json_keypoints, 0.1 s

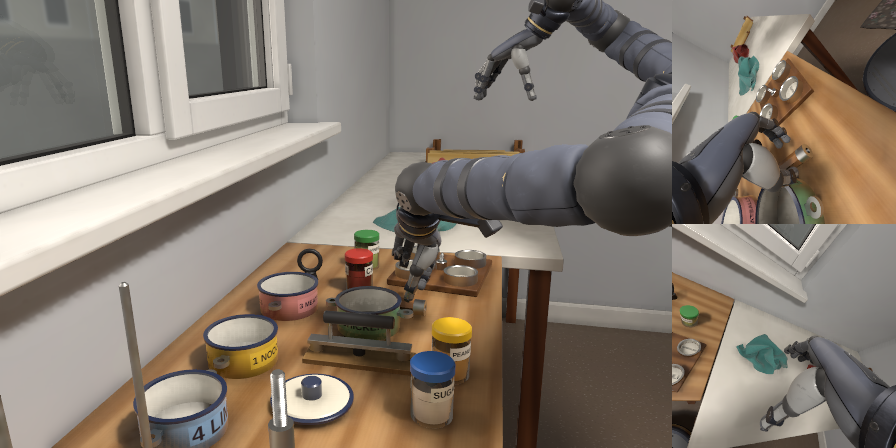R 431 -88 332, 0 0 -100, 100 0 0, 96, tips 15 -12 123, 21 106 124, 4 106 125, -13 107 122, -28 104 102. L 395 344 48, 24 8 -97, -30 95 0, 39, tips 15 -20 124, 24 -74 125, 6 -74 125, -10 -40 66, -21 -39 60. Camera -39 1083 413, 60 -75 -28, -78 -62 -3
{"right": {"points": [431.1, -88.5, 452.0, 373.1, -88.5, 332.0, 489.1, -88.5, 332.0], "thumb": [15.0, -12.0, 123.1], "index": [21.1, 105.6, 124.2], "middle": [3.9, 106.3, 125.3], "ring": [-12.5, 106.7, 121.6], "little": [-28.2, 104.3, 102.2]}, "left": {"points": [366.6, 334.6, 164.2, 386.1, 371.8, 48.0, 403.7, 315.7, 47.9], "thumb": [15.1, -20.0, 124.4], "index": [23.6, -74.1, 125.4], "middle": [5.9, -73.6, 125.2], "ring": [-9.7, -40.4, 66.0], "little": [-21.3, -39.2, 59.7]}}

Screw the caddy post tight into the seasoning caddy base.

{"right": {"points": [431.1, -88.5, 452.0, 373.0, -88.5, 332.0, 489.0, -88.5, 332.0]}, "left": {"points": [366.8, 334.0, 147.5, 386.5, 371.2, 31.4, 404.1, 315.2, 31.3], "thumb": [15.0, -20.3, 124.4], "index": [24.5, -74.0, 125.3], "middle": [5.9, -73.2, 125.2], "ring": [-9.7, -40.6, 65.9], "little": [-20.6, -39.4, 59.1]}}
